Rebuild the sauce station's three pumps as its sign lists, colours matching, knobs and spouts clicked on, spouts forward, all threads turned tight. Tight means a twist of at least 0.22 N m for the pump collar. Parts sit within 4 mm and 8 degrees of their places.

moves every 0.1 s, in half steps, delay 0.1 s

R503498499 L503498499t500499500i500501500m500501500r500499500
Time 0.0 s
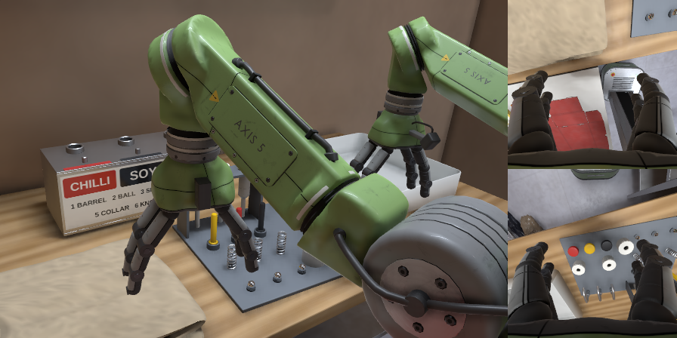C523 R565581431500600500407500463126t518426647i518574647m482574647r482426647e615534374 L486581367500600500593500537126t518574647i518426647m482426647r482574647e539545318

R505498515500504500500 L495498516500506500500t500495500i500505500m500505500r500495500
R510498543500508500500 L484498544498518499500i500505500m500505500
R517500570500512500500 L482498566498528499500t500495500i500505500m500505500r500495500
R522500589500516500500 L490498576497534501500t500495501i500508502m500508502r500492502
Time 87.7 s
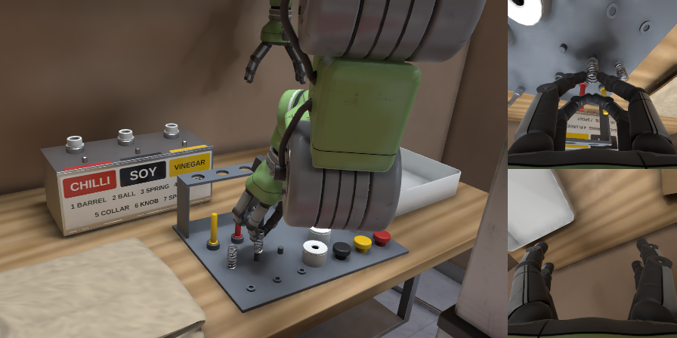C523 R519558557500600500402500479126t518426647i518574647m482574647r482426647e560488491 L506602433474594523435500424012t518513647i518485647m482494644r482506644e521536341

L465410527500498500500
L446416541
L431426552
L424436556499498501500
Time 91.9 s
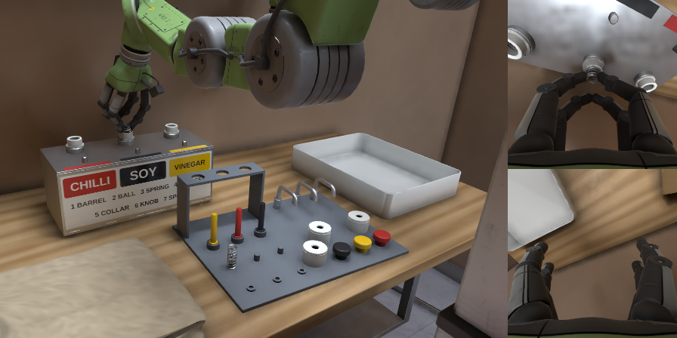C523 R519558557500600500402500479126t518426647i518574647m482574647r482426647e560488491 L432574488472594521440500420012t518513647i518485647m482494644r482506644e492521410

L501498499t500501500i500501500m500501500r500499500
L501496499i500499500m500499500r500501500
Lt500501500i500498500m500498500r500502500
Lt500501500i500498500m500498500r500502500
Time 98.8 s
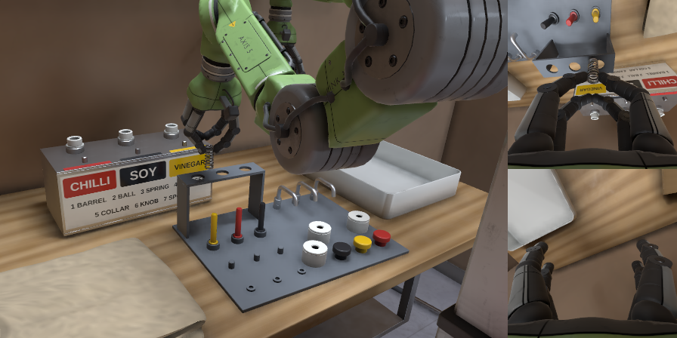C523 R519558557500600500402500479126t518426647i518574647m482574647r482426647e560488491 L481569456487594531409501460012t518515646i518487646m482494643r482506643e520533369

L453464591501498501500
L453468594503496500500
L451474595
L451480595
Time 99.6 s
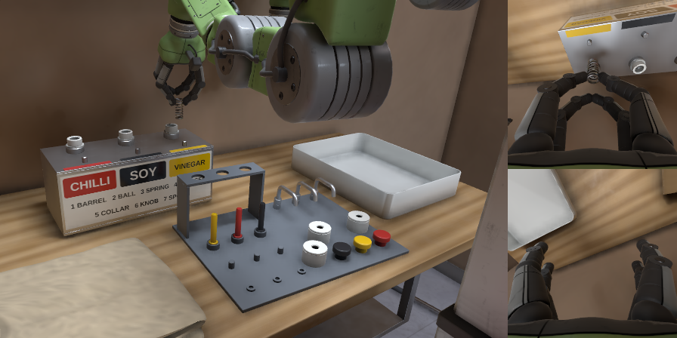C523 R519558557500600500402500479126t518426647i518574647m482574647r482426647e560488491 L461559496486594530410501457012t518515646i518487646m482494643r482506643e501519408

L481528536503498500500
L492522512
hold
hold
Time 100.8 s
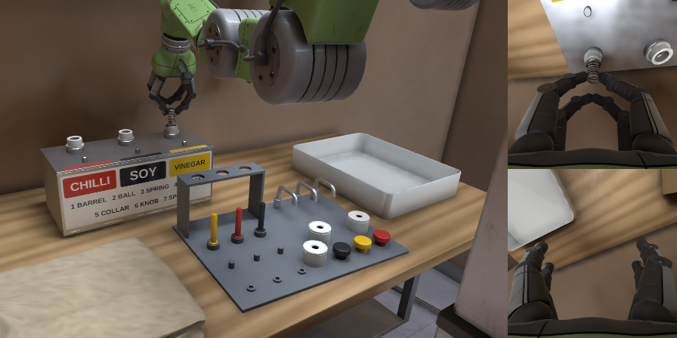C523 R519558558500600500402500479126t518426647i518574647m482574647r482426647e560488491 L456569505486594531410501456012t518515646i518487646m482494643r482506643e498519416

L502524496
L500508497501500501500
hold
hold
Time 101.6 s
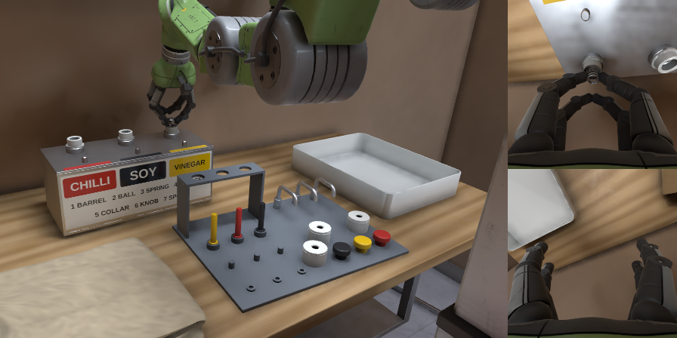C523 R519558557500600500402500479126t518426647i518574647m482574647r482426647e560488491 L455574505485594532410500456013t518515646i518486646m482494643r482506644e498521415

L500498497t500502500i500499500m500498500r500502500
Lt500502500i500498500m500498500r500502500
Lt500506500i500494500m500492501r500508501
Lm500489502r500510502
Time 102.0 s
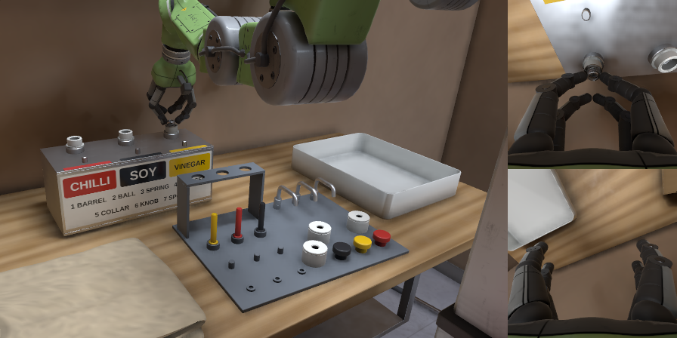C523 R519558557500600500402500479126t518426647i518574647m482574647r482426647e560488491 L456573505485594532410500456017t518518646i518484647m482492644r482509644e498521415

Lt500503500m500489502r500510502
L502494496m500492502r500507502
L502474496r500505501
L505452493t500498500i500501500m500499501r500501501
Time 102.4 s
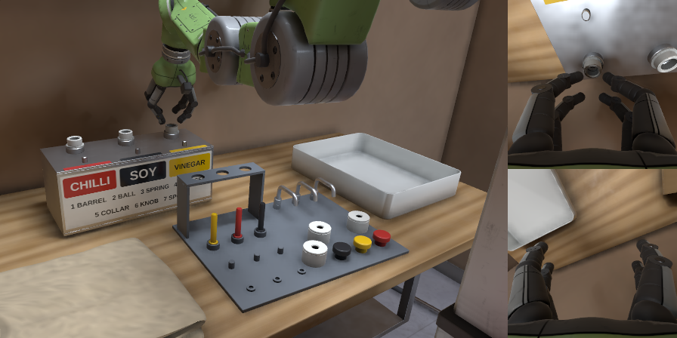C523 R519558557500600500402500479126t518426647i518574647m482574647r482426647e560488491 L456573505485594531410500456028t518522647i518479647m482480646r482520646e498521415

L514446482t500497499i500506498m500504499r500496499
L526456463500498500500t500498500i500501500m500501500r500499500
L544472439503498500500
L561484418503498500500
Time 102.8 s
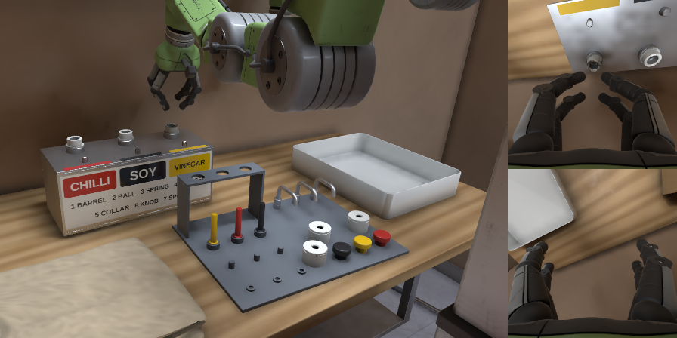C523 R519558558500600500402500479126t518426647i518574647m482574647r482426647e560488491 L458564502485594532410500455022t518520646i518482646m482481646r482518646e500520412

L570498407501496501500
L570508407501496501500
L570520407501496501500
L568528409503496500500
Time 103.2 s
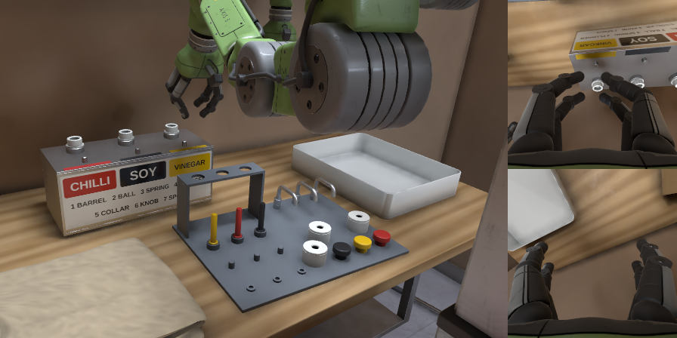C523 R519558557500600500402500479126t518426647i518574647m482574647r482426647e560488491 L471562484482592534412500453024t518520646i518480647m482481646r482519646e510527394

L567536410503496500500
L567542413501496501500
L564552415501496501500
L561562418501496501500
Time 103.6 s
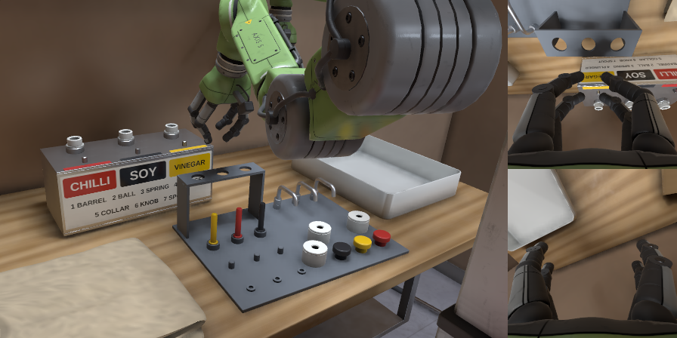C523 R519558557500600500402500479126t518426647i518574647m482574647r482426647e560488491 L485569466480591536413500451024t518520646i518480647m482480646r482519646e520532372

L553574428504496502500
L544580441
L529576460501498501500
L515564478
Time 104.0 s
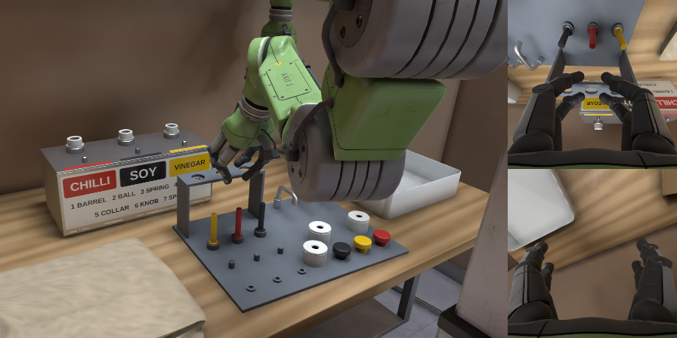C523 R519558557500600500402500479126t518426647i518574647m482574647r482426647e560488491 L496584452478590537414500449024t518520646i518480647m482480646r482519646e524535353

L506538492
L503512497
hold
hold
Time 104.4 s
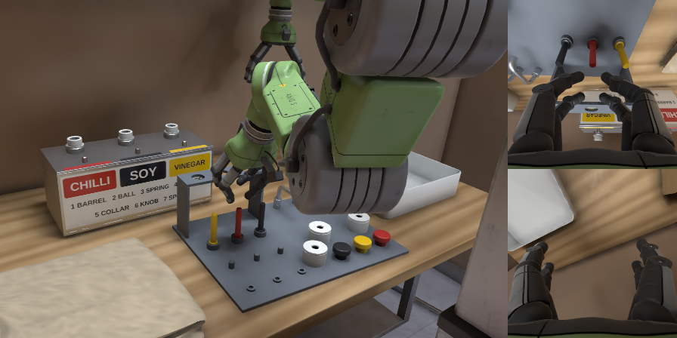C523 R519558557500600500402500479126t518426647i518574647m482574647r482426647e560488491 L498592449477590537415500448024t518520646i518480647m482480646r482519646e524537349

L502516496
L502534496t500498500i500503500m500502500r500498500
L502542496t500495500i500505500m500505500r500496500
L503536497i500506500r500496500
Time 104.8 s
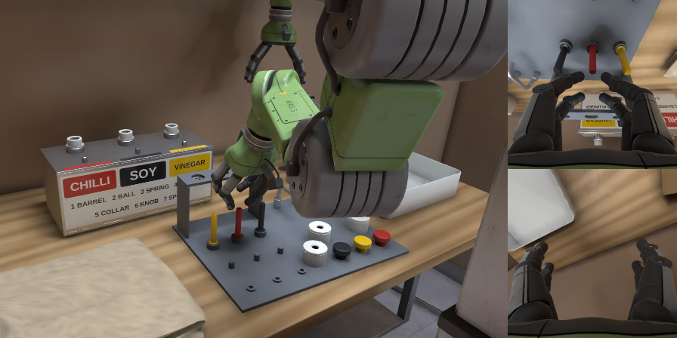C523 R519558557500600500402500479126t518426647i518574647m482574647r482426647e560488491 L498597449477590537415500448022t518519646i518481647m482481646r482519646e524538349

L501522499t500495500i500506500m500505500r500495500
L501508499t500495500i500506500m500505500r500495500
Lt500495500i500506500m500505500r500495500
Lt500500501i500501500m500505500r500495500
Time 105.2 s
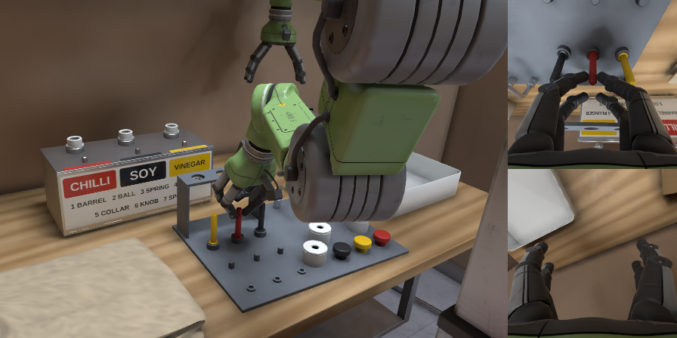C523 R519558557500600500402500479126t518426647i518574647m482574647r482426647e560488491 L498601449477590537415500448010t518513647i518487647m482487647r482513646e524539349

Lt500501500m500505500r500495500
Lm500505500r500495500
Li500501499m500505500r500495500
Lt500496499i500506498m500503499r500497499
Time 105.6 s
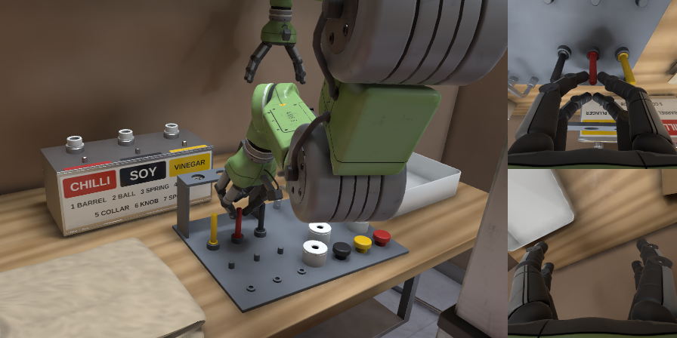C523 R519558557500600500402500479126t518426647i518574647m482574647r482426647e560488491 L498601449477590537415500448011t518514647i518487647m482493647r482508647e524539349

Lt500489496i500515494m500512494r500488494
Lt500486494i500519491m500516491r500484491
L500494497i500519491m500516491r500484491
L500466497t500486494i500520491m500517491r500484491
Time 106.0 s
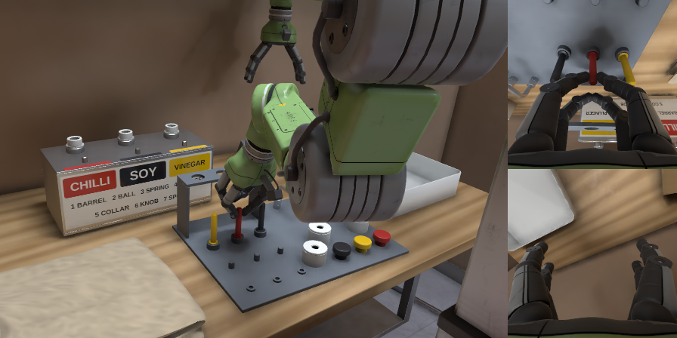C523 R519558557500600500402500479126t518426647i518574647m482574647r482426647e560488491 L498601449477590537415500448006t518512647i518489646m482495646r482506646e524539349

L501434499r500483491
L501408499t500485493i500521489m500518490r500482490
L501396499t500484492i500524488m500520489r500480489
L497404500t500483492i500525487m500522488r500478488
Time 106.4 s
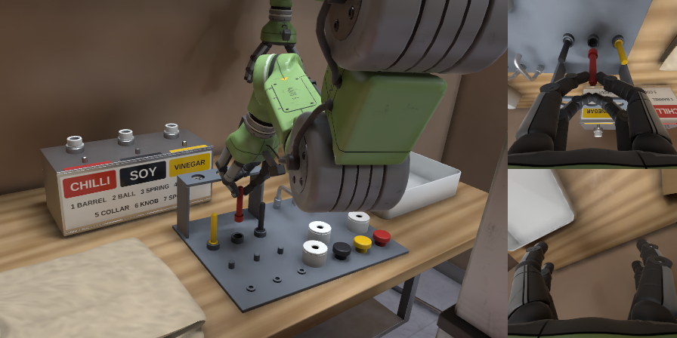C523 R519558557500600500402500479126t518426647i518574647m482574647r482426647e560488491 L498587448477590537414500448006t518511646i518489646m482495645r482505645e524536349

L490418501500498500500
L468432507500496500500
L443440514500494500500
L421446520500494500500
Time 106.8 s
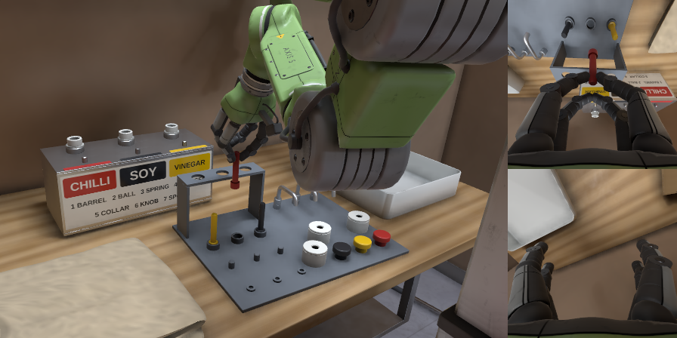C523 R519558557500600500402500479126t518426647i518574647m482574647r482426647e560488491 L493570450477590537415500447006t518511646i518489646m482495645r482505645e524532352

L408450524500494500500
L400456526500492500500
L397462526501492501500
L397466526501492501500
